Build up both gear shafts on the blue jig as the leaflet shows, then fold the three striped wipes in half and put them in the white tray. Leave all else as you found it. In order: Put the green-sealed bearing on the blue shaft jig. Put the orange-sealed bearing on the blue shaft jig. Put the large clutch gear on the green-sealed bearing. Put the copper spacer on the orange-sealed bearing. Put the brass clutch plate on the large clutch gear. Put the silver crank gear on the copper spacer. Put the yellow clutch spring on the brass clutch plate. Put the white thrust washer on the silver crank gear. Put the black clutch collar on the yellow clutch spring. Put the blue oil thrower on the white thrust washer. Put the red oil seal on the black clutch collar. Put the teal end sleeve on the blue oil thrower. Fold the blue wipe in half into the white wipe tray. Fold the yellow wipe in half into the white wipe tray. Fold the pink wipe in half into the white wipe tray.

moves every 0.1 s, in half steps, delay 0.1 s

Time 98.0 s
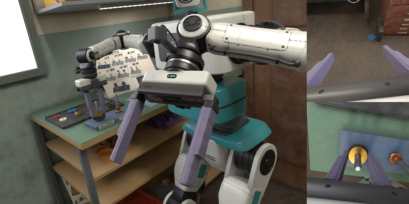C518 R423592515500600500573500569049e457518582 L489554333457570442419500559128e585525343

hold
hold
R500500500500500500512
hold
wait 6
R499484501
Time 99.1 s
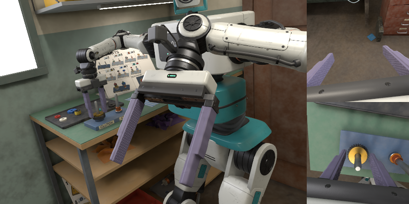C518 R423592515500600500573500569061e457518582 L489554333457570442419500559128e585525343

R495468506
R477472525
R460482545
R464492562
R474498569501500501500
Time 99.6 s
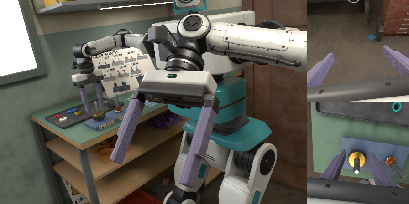C518 R417586522500600500573500569061e461516584 L489554333457570442419500559128e585525344

R484502573
R492504575
R499506576e553482520
R504506575e549488516
R502506574e546486513
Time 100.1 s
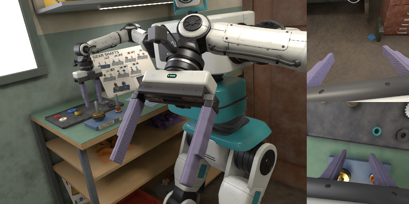C518 R414587545500600500573500569061e474511589 L489554333457570442420500559128e585525343

R502506576e538488509
R502506576e537490507
R504506575e537494507
R504506575
R502506576
